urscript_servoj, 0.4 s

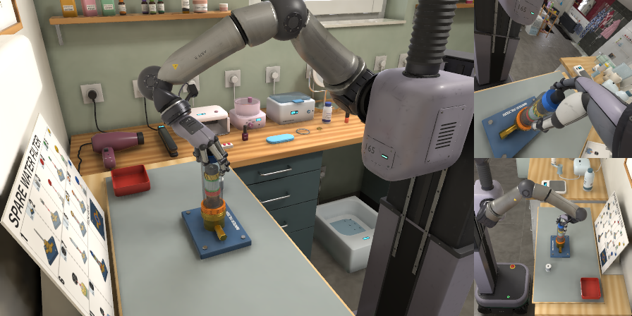R joints 135 -4 -11 76 -145 94 53, 464 -125 194, -21 -8 -97, -41 91 1, 68, tips 12 -1 105, 20 80 105, 5 80 105, -8 34 55. Torso joints 790. Base. Camera 652 501 533, -33 -83 -45, -93 37 -1
servoj([2.3548, -0.0622, -0.1923, 1.3189, -2.5325, 1.6323, 0.9278])
rq_move(41)
set_thumb([0.012, -0.001, 0.105])
set_index([0.020, 0.080, 0.105])
set_middle([0.005, 0.080, 0.105])
set_ring([-0.008, 0.034, 0.055])
set_torso([0.790])
set_base([0.000, 0.000, 0.0000])

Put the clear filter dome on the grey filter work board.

servoj([2.4788, -0.0275, -0.1737, 1.5020, -2.5055, 1.4604, 0.7114])
set_middle([0.005, 0.079, 0.105])
